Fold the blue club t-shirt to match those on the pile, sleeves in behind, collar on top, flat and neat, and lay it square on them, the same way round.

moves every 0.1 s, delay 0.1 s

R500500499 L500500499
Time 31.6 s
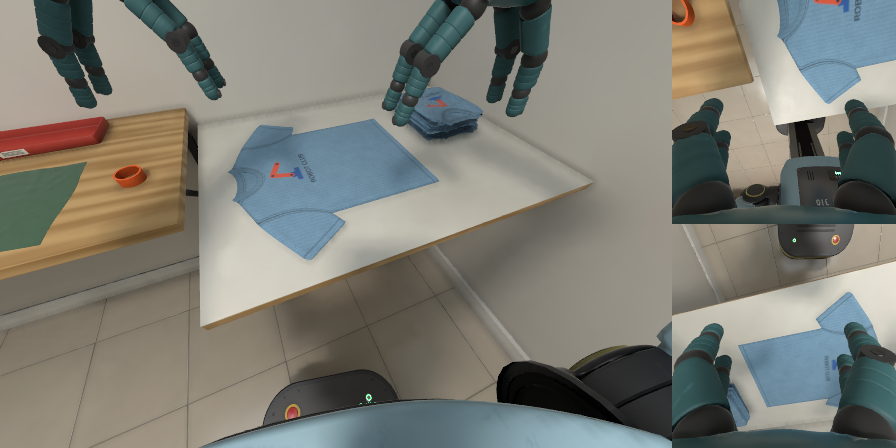C550 R532520316500600500401500483111t519434631i519566631m481566631r481434631e590493274 L447518322500600500599500517112t519566631i519434631m481434631r481566631e419487254

B501496502
B503486508
B507472516
B511460523
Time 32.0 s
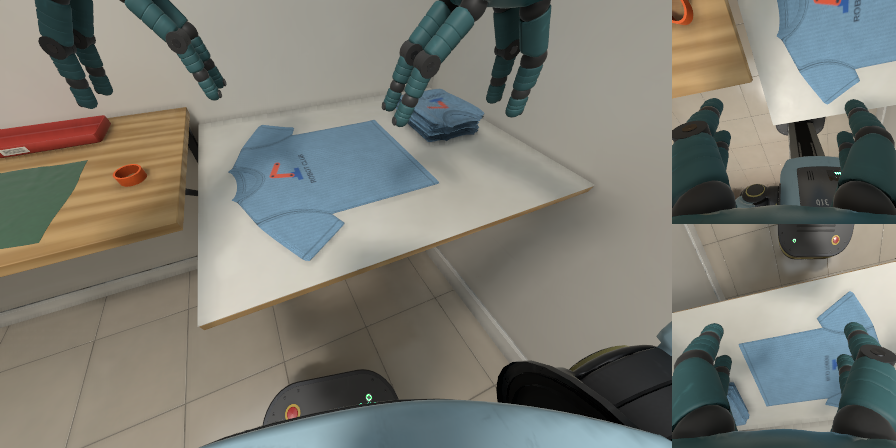C550 R533520316501600500401501483111t519434631i519566631m481566631r481434631e591493274 L447519322501600500599500517112t519566631i519434631m481434631r481566631e420487255

B513451528
B514445531
B515442532
B515444531
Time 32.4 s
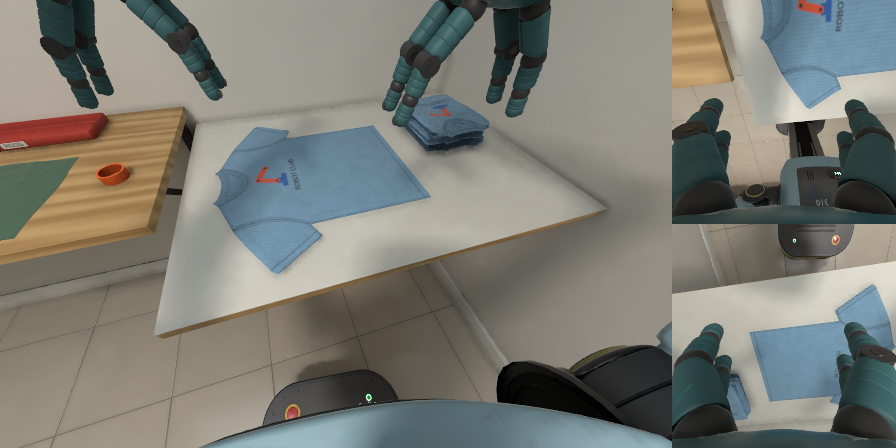C550 R532520316500600500401500483111t519434631i519566631m481566631r481434631e588493272 L447519322500600500599500517112t519566631i519434631m481434631r481566631e417487255

B514449529
B511458525
B508469518
B505481510
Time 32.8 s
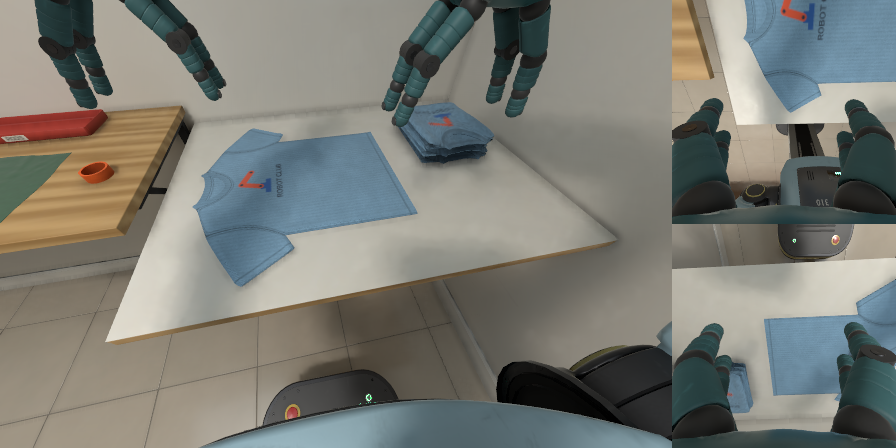C550 R532520316500600500401500483111t519434631i519566631m481566631r481434631e588493272 L446518322500600499599501517112t519566631i519434631m481434631r481566631e417487254

hold
hold
hold
R500499499
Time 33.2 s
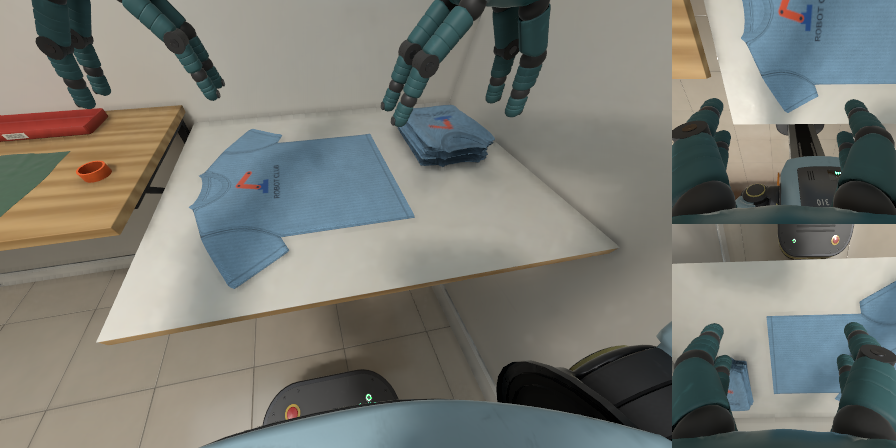C550 R532520316500600500401500483111t519434631i519566631m481566631r481434631e590493274 L446518322500600500599500517112t519566631i519434631m481434631r481566631e419487254

hold
hold
hold
L499499498
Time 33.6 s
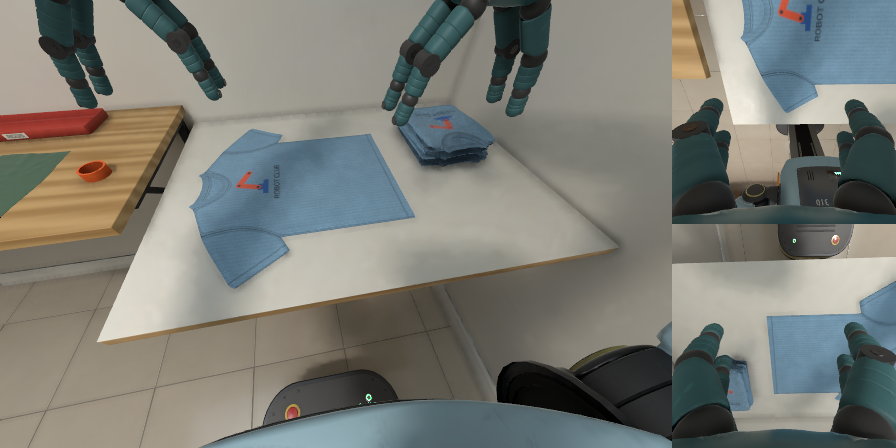C550 R532520316500600500401500483111t519434631i519566631m481566631r481434631e590493274 L447518322500600500599500517112t519566631i519434631m481434631r481566631e419487255

hold
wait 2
R500497499 L500497499
R500490499e499491501 L500491499e500491501
R500482499e500482501 L500482499e500482501
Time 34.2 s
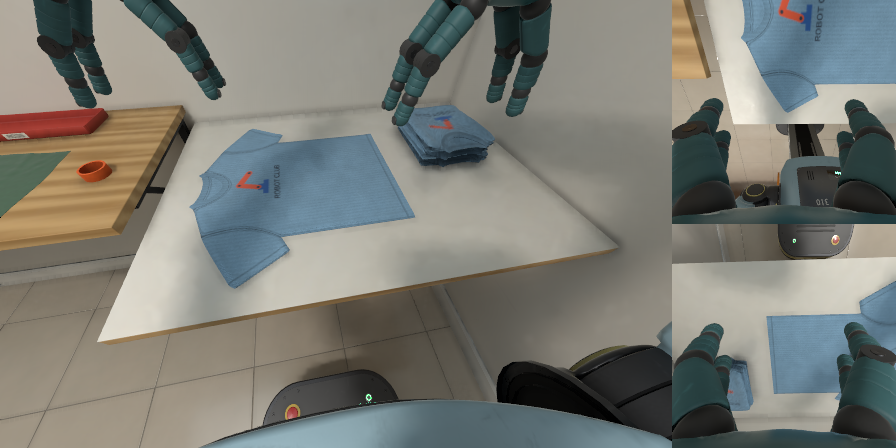C550 R532520316500600500401500483111t519434631i519566631m481566631r481434631e590493274 L447518322500600500599500517112t519566631i519434631m481434631r481566631e420487255

R500474498e499474501 L500474499e500475501
R500468498e498471500 L500467498e502473502
R500467499e497471500 L500467499e503473502
R500469499e498472501 L500469499e502473502
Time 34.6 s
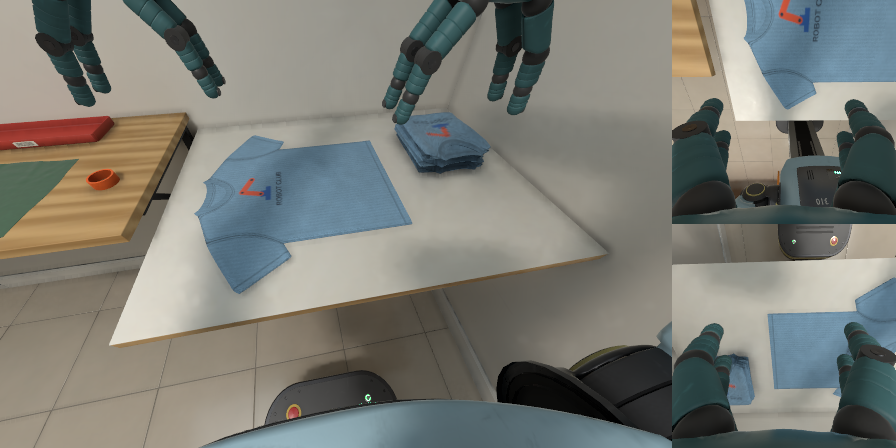C550 R532519316500600500401500483111t519434631i519566631m481566631r481434631e590492274 L447518322500600500599500517112t519566631i519434631m481434631r481566631e420487255

R500472499e499473501 L500472499e501473501
R499472499e499473501 L500473499e500473501
R499472499e499473501 L500472499e500473501
R500473499e500473501 L499473499e500473501
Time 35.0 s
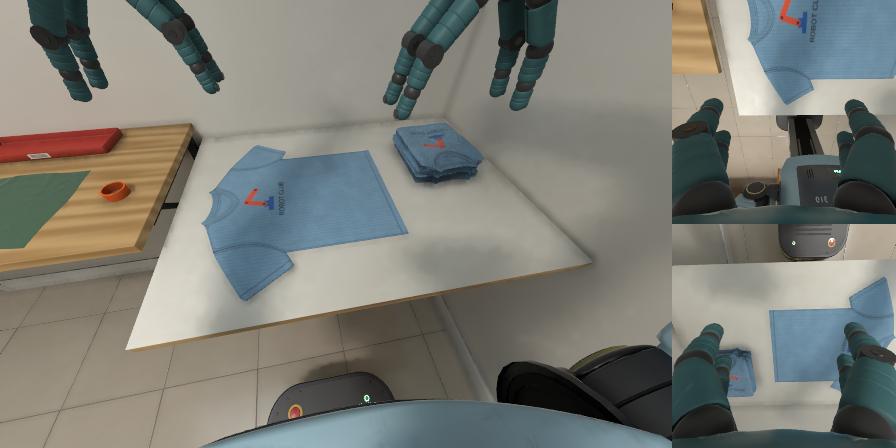C550 R532518316500600500401500483111t519434631i519566631m481566631r481434631e590492274 L447517322500600500599500517112t519566631i519434631m481434631r481566631e420487255

R500473499e500473501 L499473499e500473501
R500475499e500473501 L500475498e499473500
R500479499e502474501 L500479498e498473500
R500486498e502482501 L500486498e498482500
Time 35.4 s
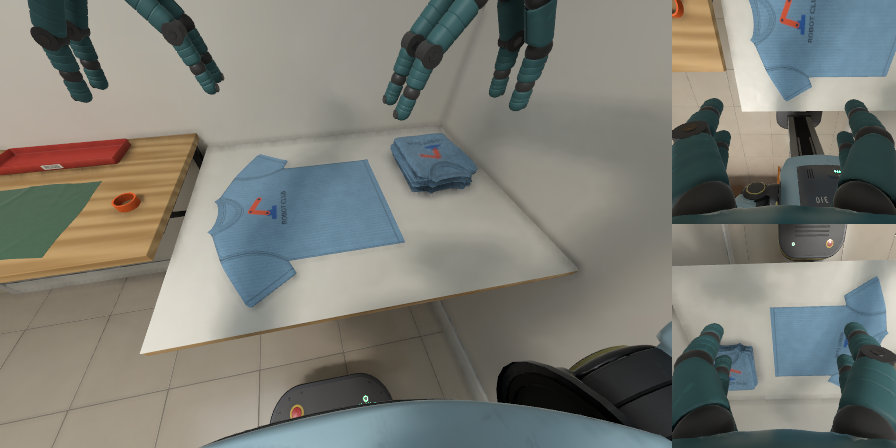C550 R532519316500600500401500483111t519434631i519566631m481566631r481434631e590492274 L447517322500600500599500517112t519566631i519434631m481434631r481566631e420487255

hold
hold
hold
R500505501500497500500t500502500i500498500m500498500r500502500 L499505500500497500500t500498500i500502500m500502500r500497500e496503503
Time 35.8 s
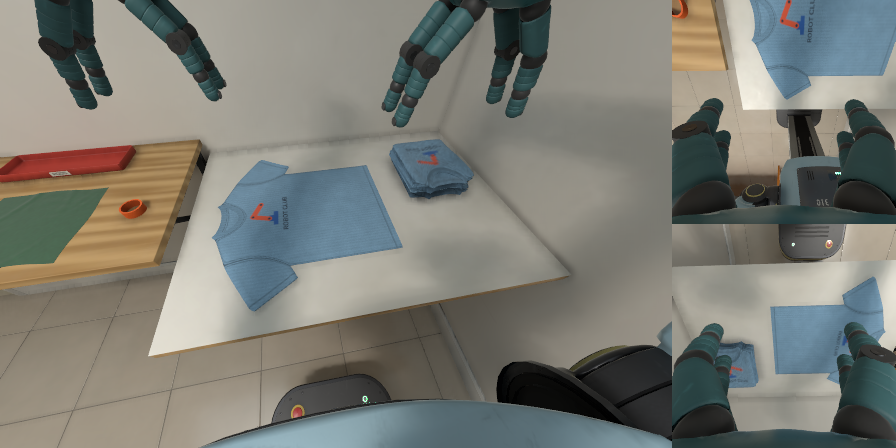C550 R532520316500600500401500483111t519434631i519566631m481566631r481434631e590493274 L447519322500600500599500517112t519566631i519434631m481434631r481566631e419487254

R500511503500494500500t500512500i500488500m500488500r500512500 L498512500500494500500t500488500i500512500m500512500r500488500e490506504
R500518506500490500500 L497518501500490500500t500488500i500512500m500512500r500488500e485509505
R500522508500488500500t500511500i500489500m500489500r500511500 L496522501500488500500t500489500i500511500m500511500r500489500e483511505
R500526509500486500500t500511499i500490499m500490499r500510499 L496526501500486500500t500489500i500511500m500511500r500489500e482512505
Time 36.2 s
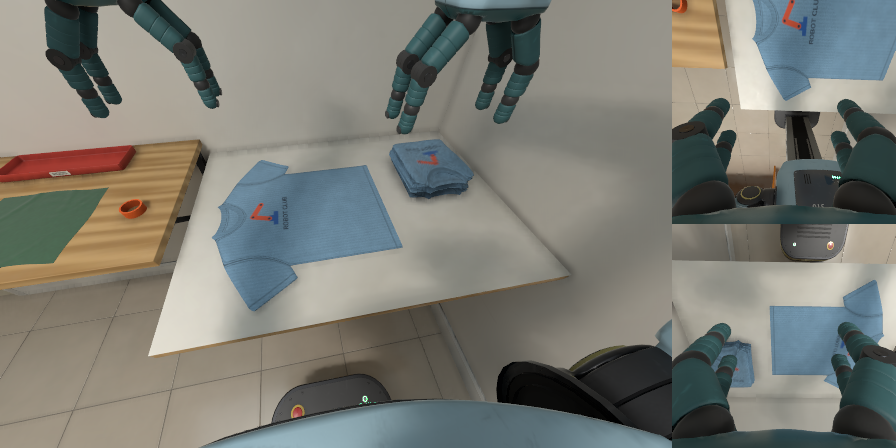C550 R532523317500600500402500478097t519444632i519557632m481557632r481443632e591494275 L446522322500600500597500522098t519556631i519443632m481443632r481557631e417489255

R500529510500485500500t500511500i500489500m500489500r500511500 L495529501500485500500t500489500i500511500m500511500r500489500e482512505
R500531511500484500500t500511500i500489500m500489500r500511500 L495532502500484500500t500489500i500511500m500511500r500489500e484511504
R500534512501482500500t500512500i500488500m500488500r500512500 L494535502500482500500t500489500i500511500m500511500r500489500e484512505
R500536512501481500500t500506500i500489500m500489500r500511500 L494537503500481500500t500490500i500511500m500511500r500489500e483514505
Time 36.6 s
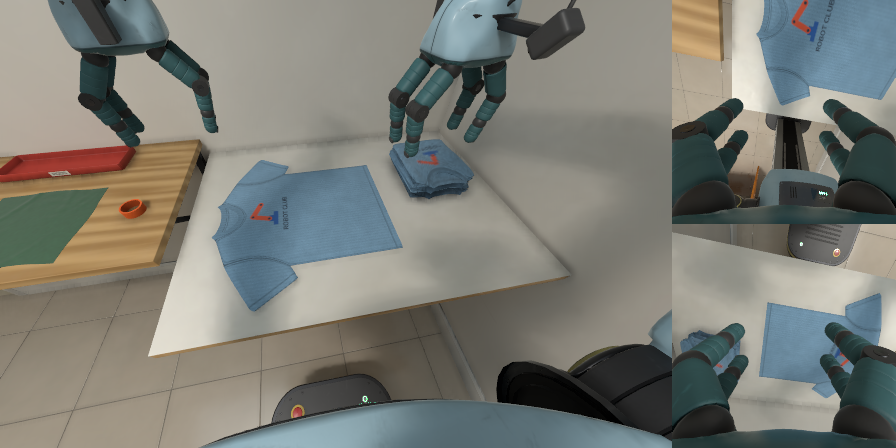C550 R532533321500600499408500462072t519456631i519545631m481545631r481455631e593497279 L445531323500600500592501538073t519544631i519455631m481455631r481545631e411492257

R500538513501480500500t500505500i500496500m500496500r500504500 L494539503501480500500t500496500i500504500m500504500r500496500e484514505
R500540514500479500500t500503500i500495500m500495500r500505500 L494541503501479500500t500497500i500505500m500505500r500495500e484516506
R500542515500478500500t500508499i500490499m500490499r500510499 L494543503500478500500t500497499i500504499m500504499r500496499e485516507
R500543515500478501500t500502500i500497500m500497500r500503500 L493543503500478499500t500490498i500514498m500514498r500486498e486517507
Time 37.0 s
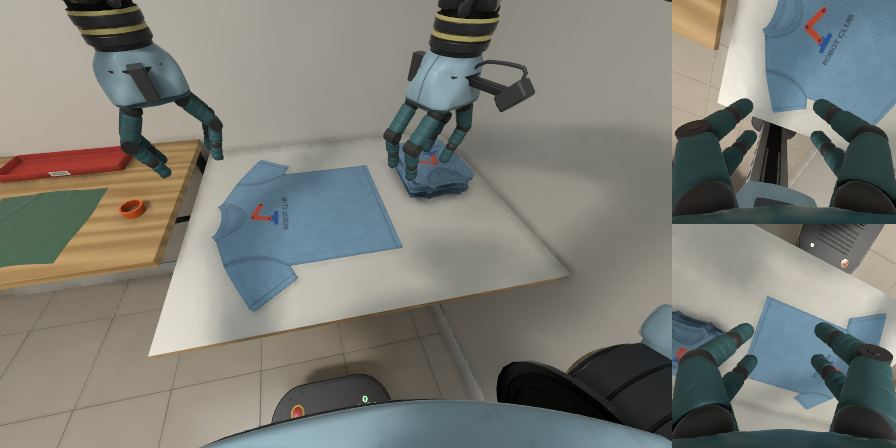C550 R532546325501600500419500442056t519464631i519537631m481537631r481463631e595502283 L443545324499600500581501559056t519535631i519463632m481463632r481537631e405497258

R500544515501477501500 L493544503500477499500t500496499i500505499m500505499r500495499e486519508
R500544515501477501500 L493545503500477500500t500502500i500499500m500499500r500501500e488518508
R501544515501477500500 L493546503500477500500t500505501e488519509
R501545515501477500500 L493546503501477500500t500504501e488521510
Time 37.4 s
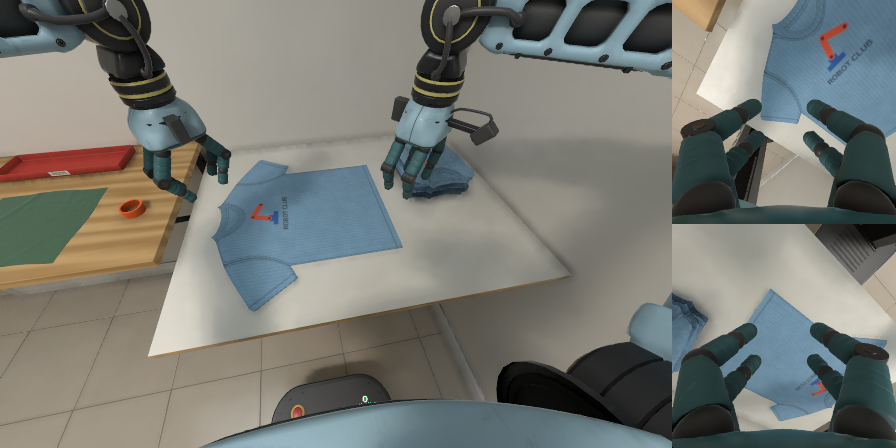C550 R532560331500600500437500422050t519467631i519533631m481533631r481467631e595508288 L441559326500600499563500578044t519530630i519470630m481470630r481530630e401503260

R501545516501477500500 L493545503501477500500e488524510
R500544516500477500500 L493545503500477500500e489524510
R500543515500477500500 L493544503500477500500r500501500e493521510
R500542515501478500500 L494543503500478500500e494519510
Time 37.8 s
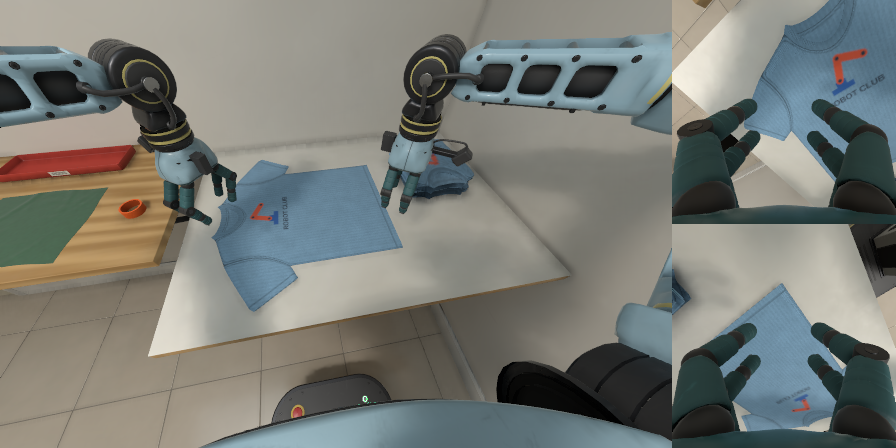C550 R533576337500600499460500408051t519466631i519534631m481533631r481467631e595513293 L438575327500600500540500592051t519534631i519467631m481467631r481533631e397510263

R501540514501479501500 L494541502501479500500e493522509
R501538514501480501500 L494539502501480500500
R500537513501480500500 L494538502501481500500
R500535512501482500500 L494535502500482500500e497519508
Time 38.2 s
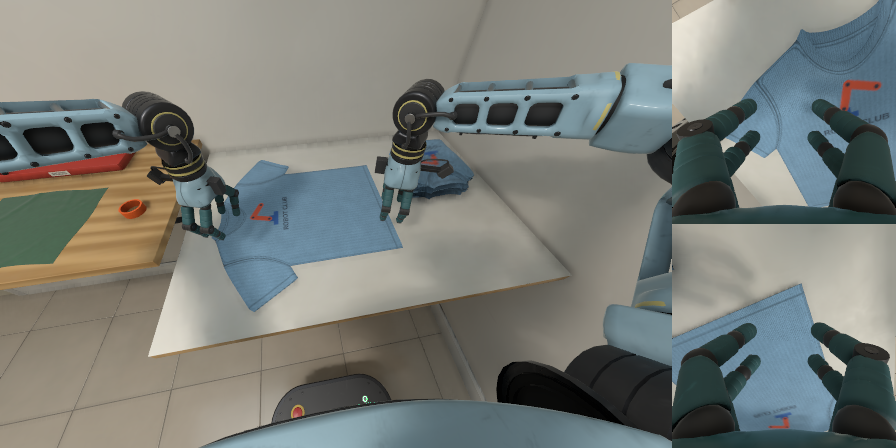C550 R533590342500600499484499401051t519466631i519534631m481534631r481466631e593519297 L436589329500600500516500599051t519534631i519467631m481466631r481534631e395517266

R500533512501483500500 L495533502500483500500e497520508
R501530511501485500500 L496530502500484500500e497519507
R501527509501486500500 L496527502501486500500
R500523508501488500500 L497524501501488500500
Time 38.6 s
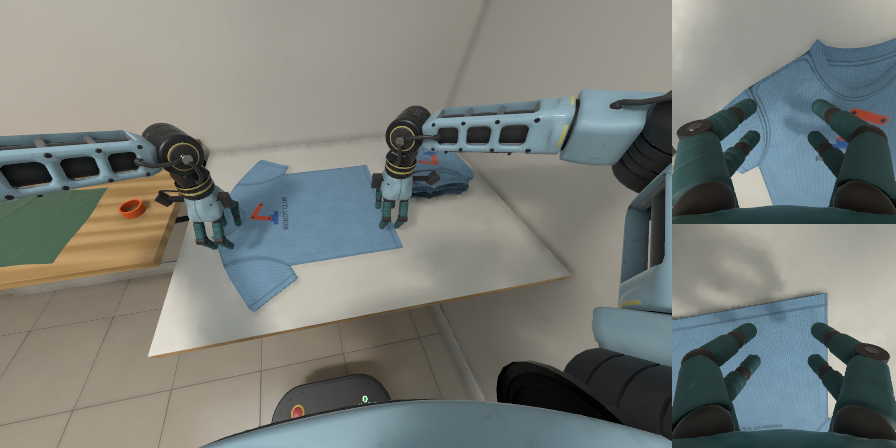C550 R533601346500600499505499400051t519466631i519534631m481534631r481466631e590524301 L434601330500600499495501600051t519534631i519467631m481466631r481534631e394523269

R500519506501490501500 L497520501501490500500
R500512504501493501500 L498513500500493500500e500510504
hold
hold
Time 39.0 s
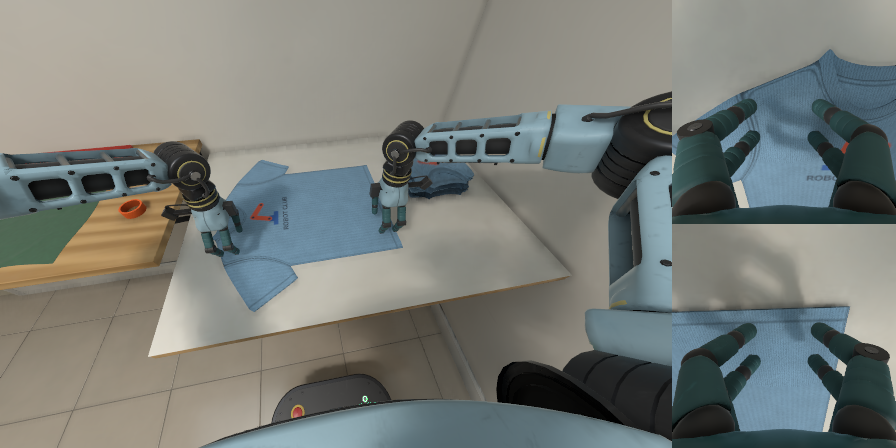C550 R533608348500600500517500401051t519466631i519534631m481534631r481466631e589528303 L433608330500600500483500599051t519534631i519467631m481466631r481534631e394526270

hold
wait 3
R500499499
R500498498 L500499498
hold
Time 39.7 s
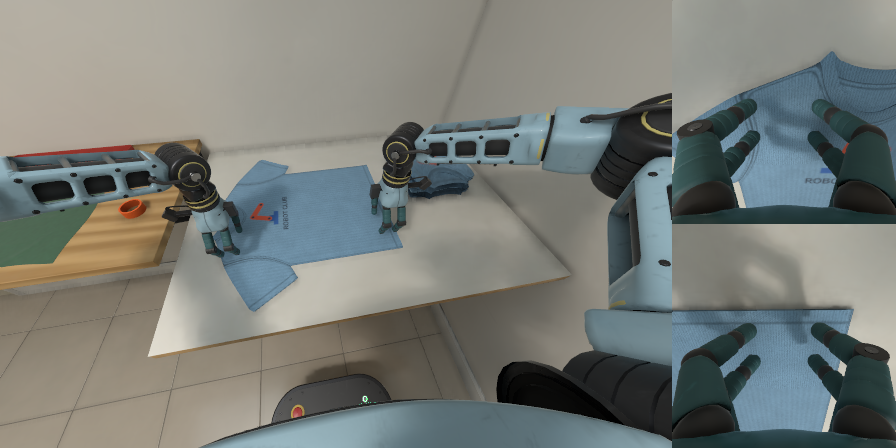C550 R533609349500600500518500402051t519466631i519534631m481534631r481466631e589528303 L433609330500600500482500598051t519534631i519467631m481466631r481534631e393527270

hold
L500499499
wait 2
R500502500 L500501499
R500504500 L500504500
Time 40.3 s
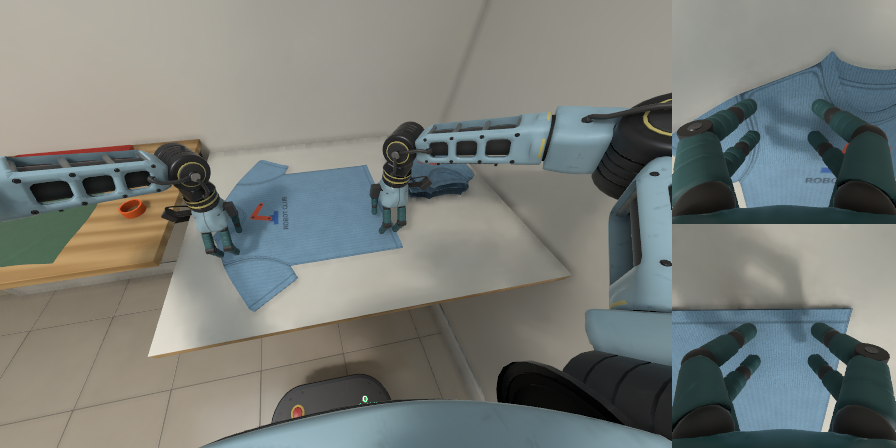C550 R533608349500600500518500402051t519466631i519534631m481534631r481466631e589528303 L433608330500600500482500598051t519534631i519467631m481466631r481534631e393527270

R500507500 L500506500
R500508501 L500508500
R500510501 L500509500
R500510501 L500509500
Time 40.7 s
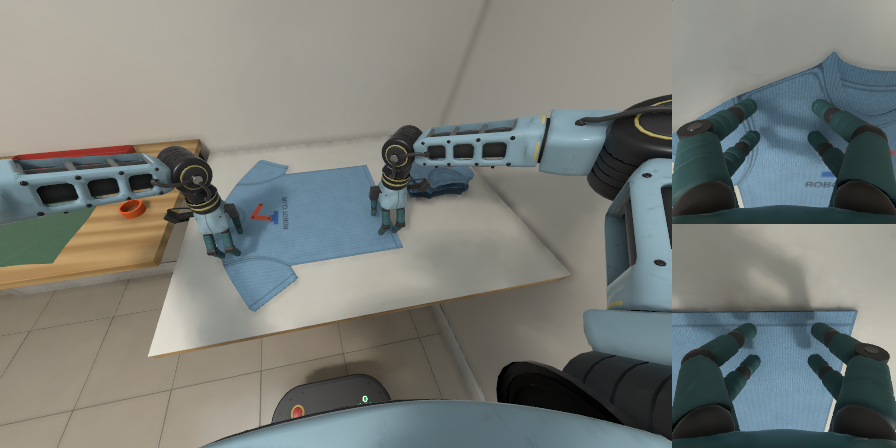C550 R533611349500600500518500402051t519466631i519534631m481534631r481466631e589529303 L433611330500600500482500598051t519534631i519467631m481466631r481534631e393528271

R500509500 L500508500
R500507500 L500507500
hold
hold
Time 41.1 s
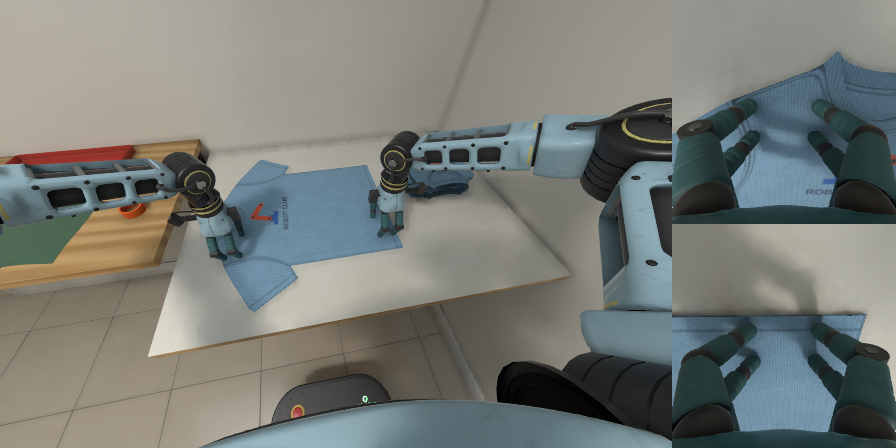C550 R532614350500600500518500402051t519466631i519534631m481534631r481467631e588530304 L433614331500600500482500598051t519534631i519467631m481466631r481534631e394529272

hold
Rt500499500
hold
R500502499 L500501499
R500503499 L500502499
Ri500501499m500501499r500499499
hold
L500502500500500500500
Ri500501500m500501500r500499500 Lr500501501
Lm500499501
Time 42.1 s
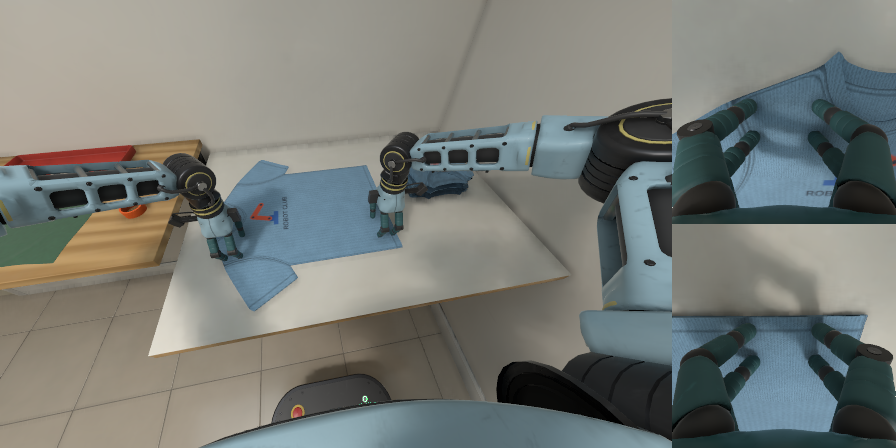C550 R532614350500600501518501402051t519466631i519534630m481534630r481466630e588530305 L433614331500600500482500598051t519534631i519466631m481466631r481534631e394530272

hold
Rt500501500i500499501m500499501r500500501 Lt500499500i500501500m500501500r500499500
Rt500507499i500490499m500490499r500510499 Lt500494499i500509499m500509499r500490499
Rt500513498i500481497m500481497r500520497 L500502499t500488498i500518497m500518496r500482496
Rt500516496i500475494m500475494r500525494 Lt500486497i500521495m500521495r500479495
Rt500512498i500483496m500483496r500517496 Li500514497m500515497r500485497
Ri500493499m500493499r500507499 Lt500494499i500506499m500507499r500493499
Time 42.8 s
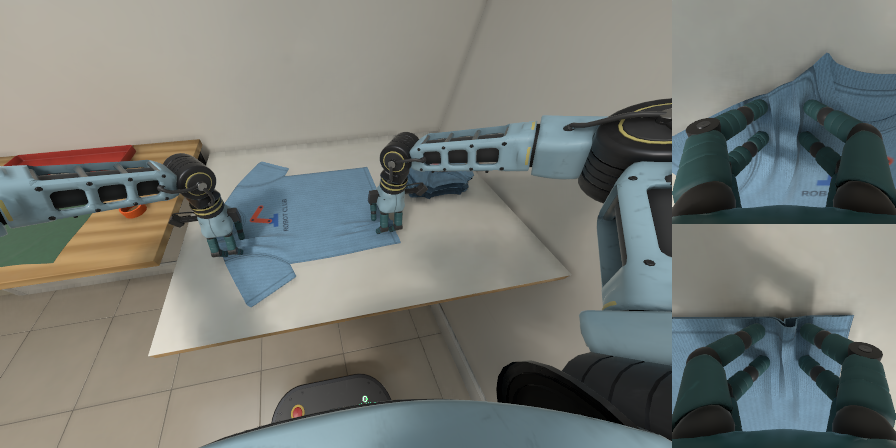C550 R532614350500600500518500402025t519478629i519519628m481519628r481481629e588530304 L433614331500600500482500598027t519524629i519480629m481480629r481520629e394530272

Rt500502502i500501502m500500502r500500502 Lt500498501i500500501m500500501r500500501
Ri500503503m500503503r500497503 Lt500500502i500497502m500497502r500502502
Rt500499501i500504502m500504502r500497502 Lt500501502i500497502r500503502
Rt500495501i500507502m500507502r500493502 Lt500504501i500494502m500493502r500506502
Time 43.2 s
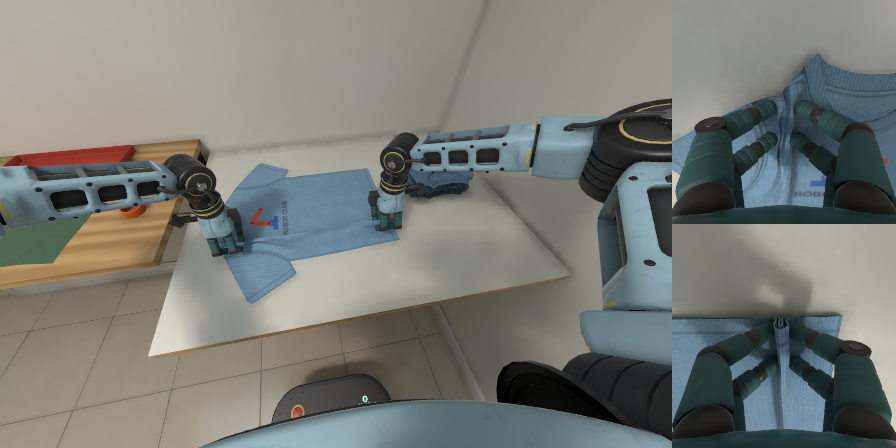C550 R532614350500600501518501402013t519484629i519513628m481513628r481487628e588530304 L433614331500600500482500598017t519518629i519485628m481485628r481515628e394530272

Rt500491501i500512502m500512502r500488502 Lt500507501i500490502m500490502r500510502
Rt500490502i500512502m500512502r500487502 Lt500508501i500490502m500490502r500511502
Rt500491502i500511502m500512502r500488502 Lt500507501i500492501m500491501r500510501
Rt500493501i500509502m500509501r500491501 Lt500506501i500494501m500492501r500508501
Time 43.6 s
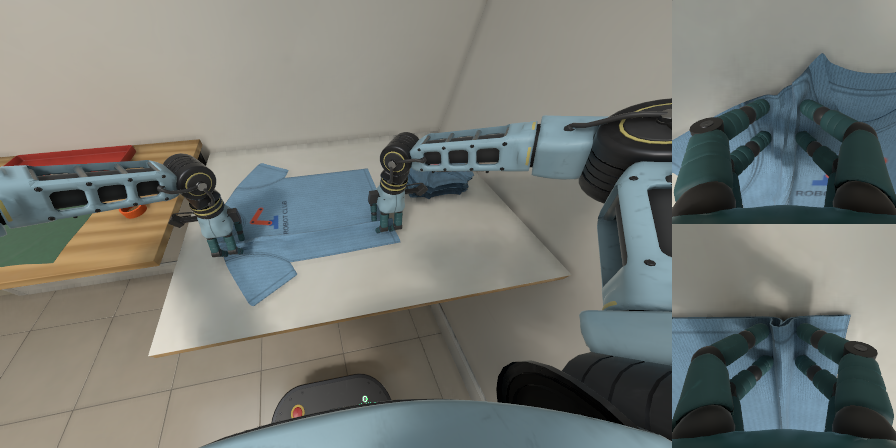C550 R532614350500600501518501402028t519477630i519521630m481521630r481479630e588530305 L433614331500600500482500598030t519524630i519477630m481478630r481522630e394530272

Ri500508502m500508501r500493501 Lr500507501
Ri500506501r500495500 Lt500503501i500496501m500495501
Rt500504499i500495499m500494499r500507499 Lt500496499i500506499m500505499r500494499
Rt500516496i500478493m500476493r500524493 Lt500486496i500522493m500522494r500478493
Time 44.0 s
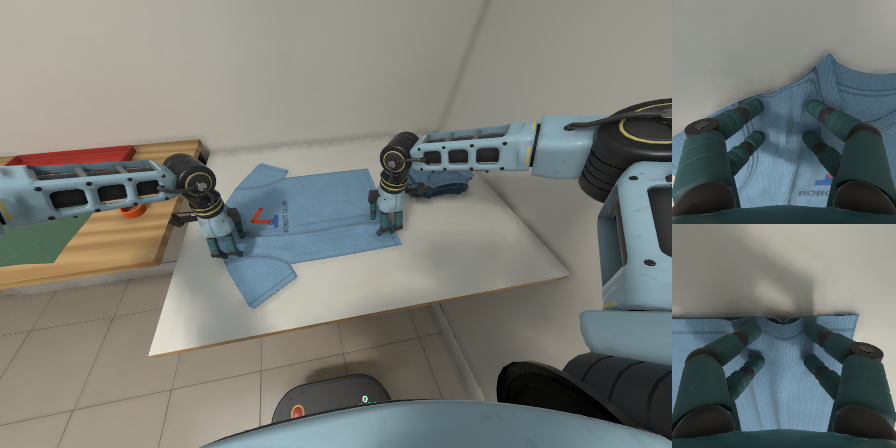C550 R532614350500600500518501402040t519471631i519528631m481530631r481471631e588530305 L433614331500600500482500598040t519529631i519472631m481471631r481528631e394530272

Rt500526491i500462483m500461483r500539483 Lt500476492i500535485m500535486r500464485
Rt500528488i500461478m500460478r500539478 Lt500476491i500534483m500535483r500466483
Rt500516494i500478489m500478489r500522489 Lt500487496i500517493m500518493r500482493
Rt500508499i500491498m500487496r500513496 Lt500495500i500506499m500508498r500492498
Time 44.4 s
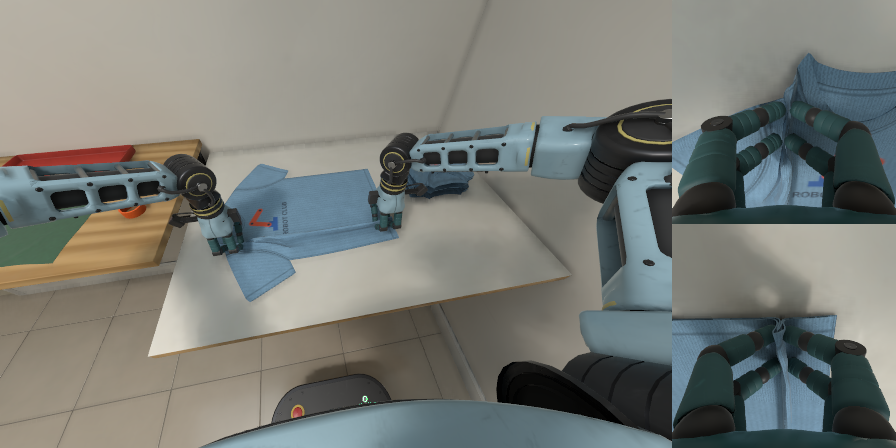C550 R532615350500600500518500402000t519489626i519505624m481509625r481492625e588531304 L433614331500600500482500598002t519512626i519494624m481491626r481509625e394530272

Rt500502501i500498501m500495499r500506499 Lt500498501i500502501m500503500r500496500
Rt500501501i500499501m500496500r500504500 Lt500499501i500501501m500502500r500497500
Rt500499501i500503502m500500501r500500501 Lt500502501i500497502m500499501r500501501
Rt500494502i500510503m500507502r500493502 Lt500506502i500491503m500492503r500507503
Rt500490503i500515504m500512503r500487503 Lt500509502i500486503m500488503r500512503
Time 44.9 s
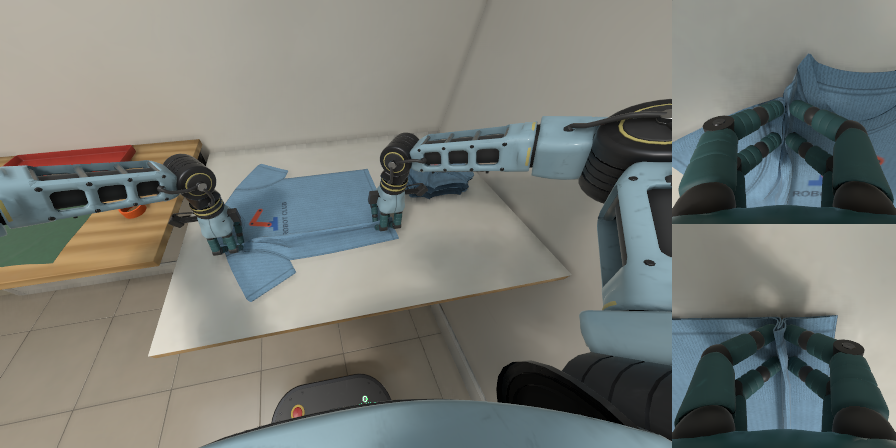C550 R532614350500600500518500402002t519488628i519507627m481510628r481491628e588530304 L433614331500600500482500598004t519513629i519492627m481490628r481510628e394530272

Rt500490503i500515504m500513503r500487503 Lt500509502i500487503m500488503r500512503
Rt500491502i500513503m500512502r500488502 Lt500508502i500492502m500489502r500511502
Rt500493502i500510502m500509502r500491502 Lt500506502m500492502r500509502
Rt500494501r500493501 Lm500493501
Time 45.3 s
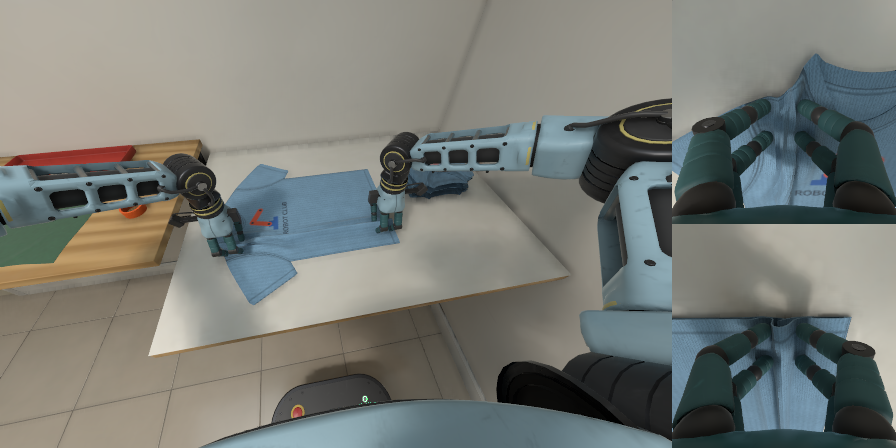C550 R532614350500600501518501402024t519479631i519520631m481521630r481479631e588530305 L433614331500600500482500598026t519521631i519479631m481480631r481520630e394530272

Rt500498501i500503501m500502501r500498501 Lt500502500m500498500r500503500
Rt500509497i500487496m500487496r500514496 Lt500492498i500511497m500512497r500488497
Rt500520493i500472489m500472489r500529489 Lt500484494i500523491m500524491r500476491
Rt500527487i500461479m500462479r500539479 Lt500478491i500532484m500533485r500466485
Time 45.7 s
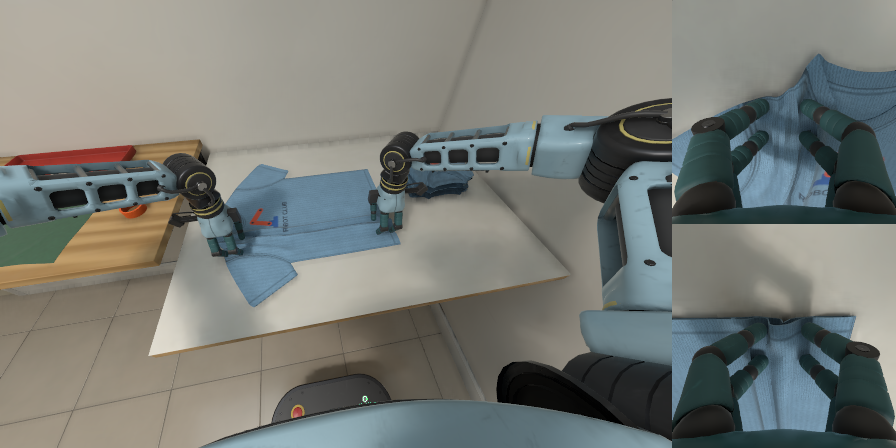C550 R532614350500600501518501402029t519478631i519523631m481523631r481477631e588530305 L433614331500600500482500598026t519522631i519480631m481477631r481523631e394530272

Rt500519492i500473486m500473486r500527486 Lt500484493i500523488m500524488r500476488
Rt500509498i500487495m500485494r500515494 Lt500492498i500511496m500511496r500489496
Rt500506499i500491498m500490497r500510497 Lt500495499i500508497m500508497r500492497
Rt500504500i500494499m500493498r500507498 Lt500496499i500507498m500506498r500493498
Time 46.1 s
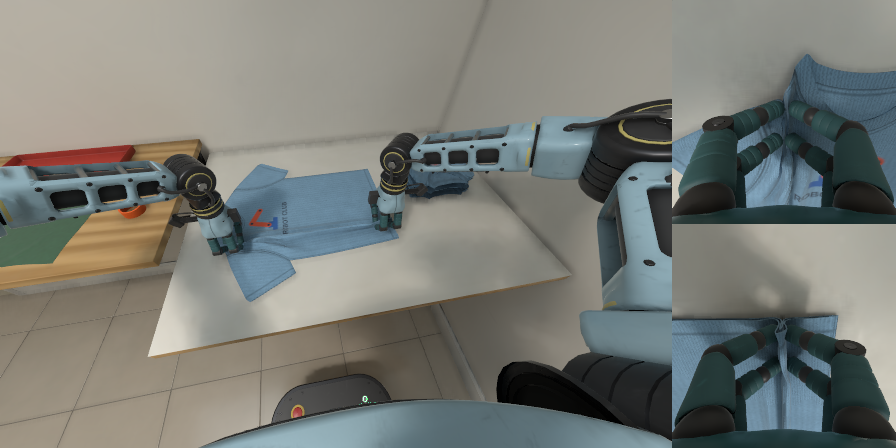C550 R532614350500600500518500402001t519490627i519507626m481509627r481492627e588530304 L433614331500600500482500598003t519511627i519492627m481492627r481509627e394530272

Rt500507498i500490496m500489496r500511496 Lt500490497i500515493m500514494r500485494
Rt500506499i500492497m500491497r500509497 Lt500489496i500516492m500515493r500484493
Rt500514494i500481490m500480490r500520490 Lt500481491i500526483m500526484r500474484
Rt500523487i500468478m500467477r500533477 Lt500476486i500534475m500533476r500466475
Rt500525484i500465473m500464473r500535472 Lt500475485i500535474m500534475r500465474
Rr500535472 Lm500534474
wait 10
R500497500 L500496500
R500491501 L499491501
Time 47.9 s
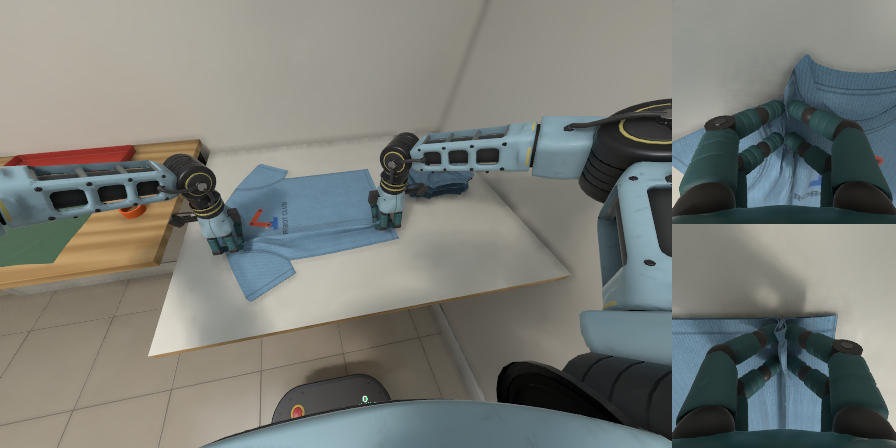C550 R532614350500600500518501402000t519491629i519507628m481509628r481492628e588530304 L433614331500600500482500598001t519510628i519493628m481492628r481509628e394530272

R500485503 L499485503
R500481504 L499481503i500534473
R500478505 L499477504
R500476506 L499476506
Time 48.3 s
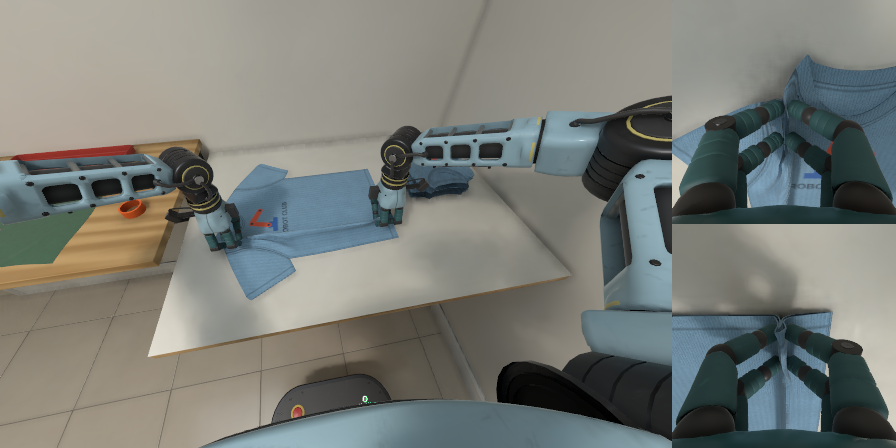C550 R532610350499600500518500402000t519491629i519507628m481509628r481492628e588529304 L433610332500600500482500598001t519510628i519493628m481492628r481508628e394528271

R499474507e494489500 L498474508
R499472509 L498473510
R498471512 L497471512
R498471513 L497471513
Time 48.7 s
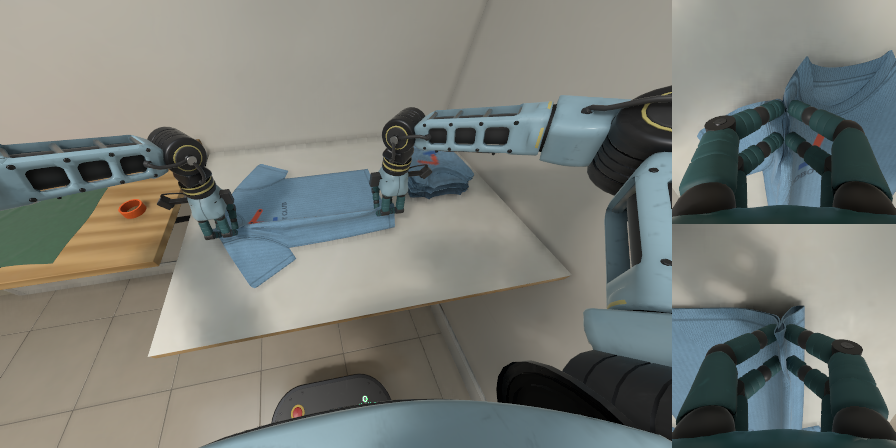C550 R532602353499600500518500402000t519491629i519507628m481509628r481492628e587526303 L432602334500600500482500598001t519510628i519493628m481492628r481508628e394526271

R498470516 L497471515
R498470518 L497471517
R497471519 L497471519
R497472519500500499500 L497472519
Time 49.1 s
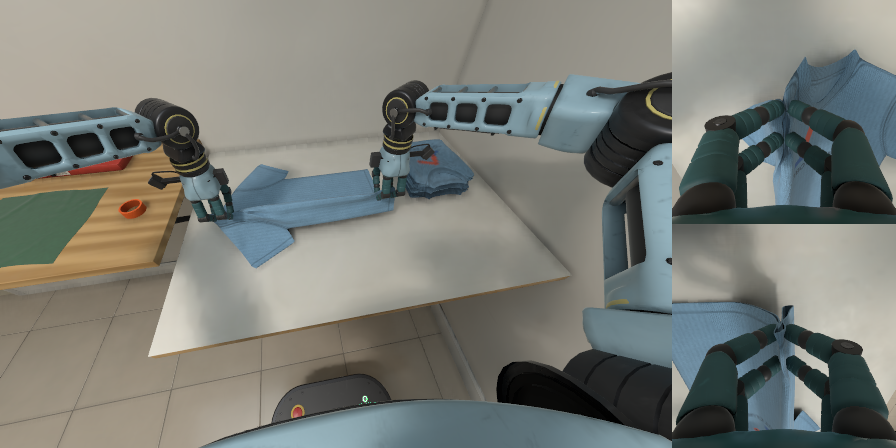C550 R531592359499600500518500402000t519491629i519507628m481509628r481492628e584523304 L431593340500600500482500598001t519510628i519493628m481492628r481508628e397524272

R497473520 L497473520
R496474520 L496474520
R497476520 L496475520
R496477520 L496477520
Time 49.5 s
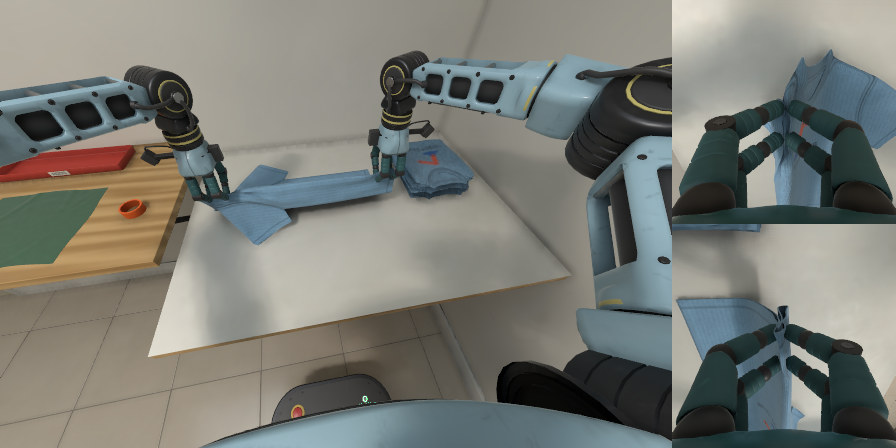C550 R530583366500600500518500402000t519491629i519507628m481509628r481492628e578522306 L430583347500600500482501598001t519510628i519493628m481492628r481508628e401522275

R496479519 L497479519
R497481519 L497481519
R497483518 L497483518
R497485516 L497485516
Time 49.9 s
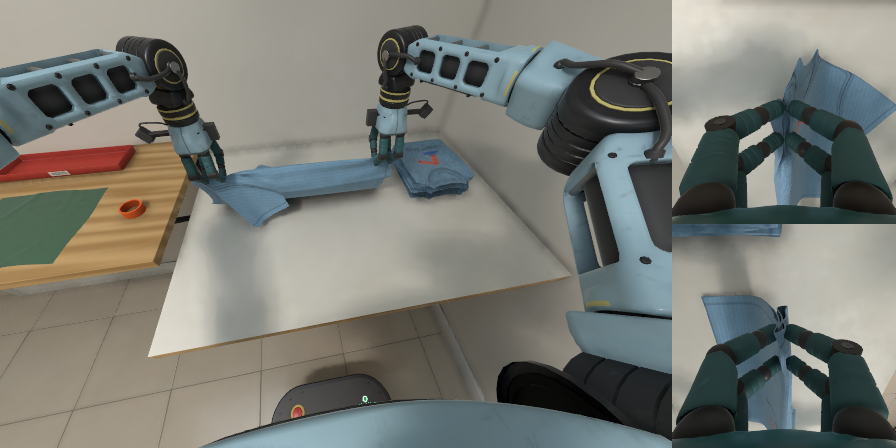C550 R529576372500600499518499402000t519491629i519507628m481509628r481492628e570522308 L429576354501600499482501598001t519510628i519493628m481492628r481508628e408522280

R498487514 L498487514
R498489512 L498489511
R499493507 L499493507
hold
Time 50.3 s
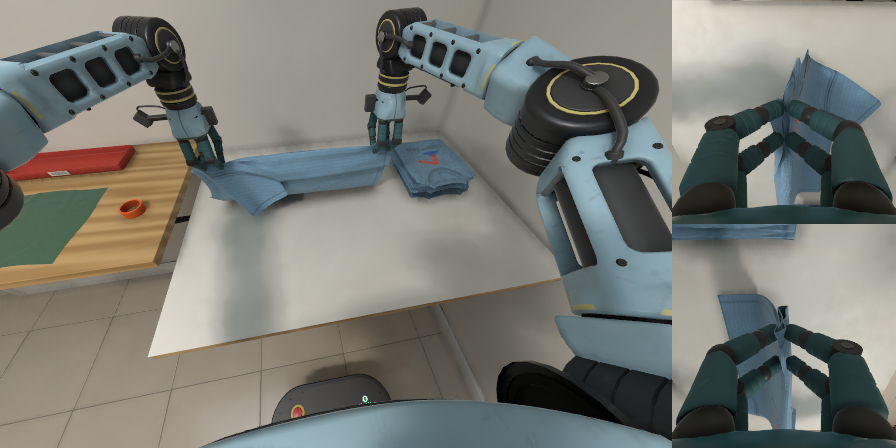C550 R528572378500600500518500402000t519491629i519507628m481509628r481492628e562523309 L428572359500600499482501598001t519510628i519493628m481492628r481508628e415523283

hold
hold
L500499498
hold
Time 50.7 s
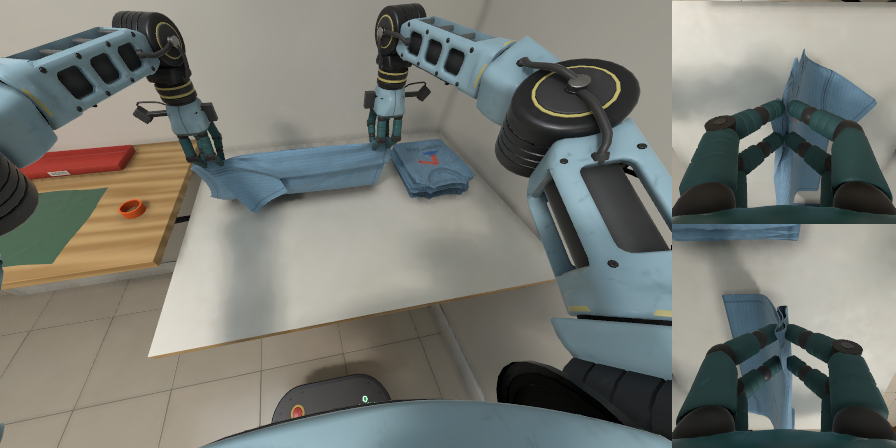C550 R528571379500600500518500402000t519491629i519507628m481509628r481492628e560524309 L428571360500600500482500598001t519510628i519493628m481492628r481508628e416523284

hold
hold
R501499497 L500499497
hold
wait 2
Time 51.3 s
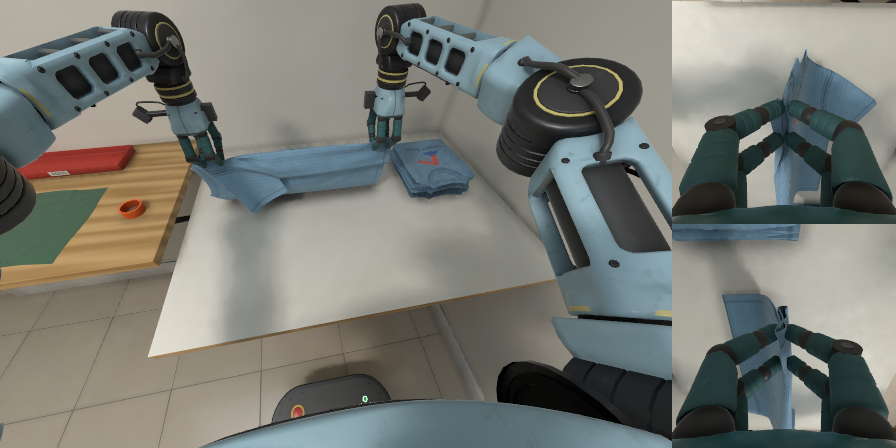C550 R528571379500600500518500402000t519491629i519507628m481509628r481492628e560524309 L428571360500600500482500598001t519510628i519493628m481492628r481508628e416523284

hold
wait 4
R501502495501500500500 L501502495501500500500
R502505491502500501500 L501505491502500501500
R503508487503500501500 L501507488503500501500
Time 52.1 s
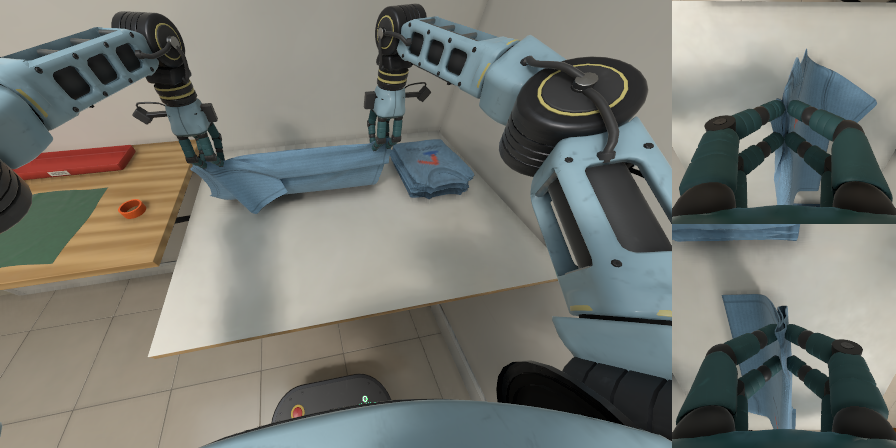C550 R528571378500600501518500402000t519491629i519507628m481509628r481492628e561523309 L428571359500600500482500598001t519510628i519493628m481492628r481508628e415523284

R503509485504500501500 L502509485504500501500
R503510483504500501500 L503510483504500500500e479495486
R503512482504500501500 L503512482505500500500e479494484
R503513480505500501500 L502513480505500500500
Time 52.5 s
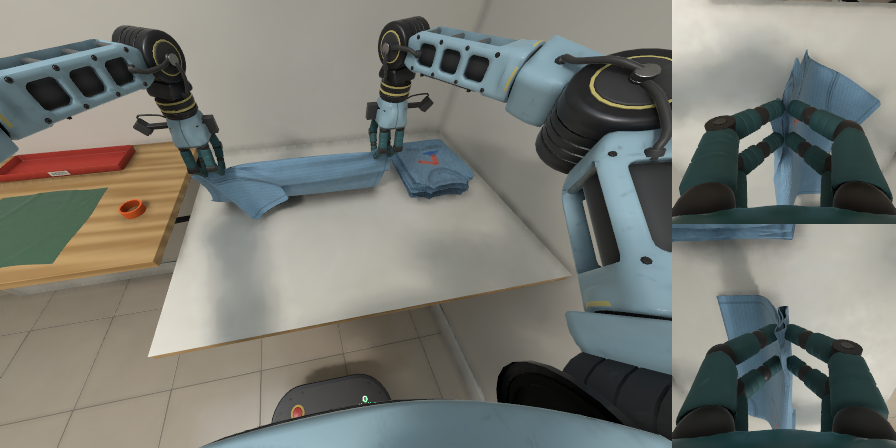C550 R529575374499600505518505402000t519491629i519507628m481509628r481492628e570521307 L429575355499600505482495598001t519510628i519493628m481492628r481509628e408521279

R503514479505500501500 L503515479505500501500
R504515477506500501500e526495489 L503516477505500501500
R504517476506500501500 L504516477506500501500
R504518475506500502500 L504518476507500501500
